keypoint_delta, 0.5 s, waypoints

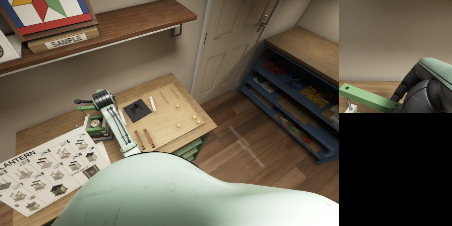R -405 656 483, -43 90 -3, -10 -2 99, 3, tips 20 41 149, 21 72 150, 8 54 76, -14 51 68. Base. Camera 840, 0 83 55, 100 0 0

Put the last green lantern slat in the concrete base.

R499522500500499504501499495t503516495i503483494m500500500r500500500 B500500500
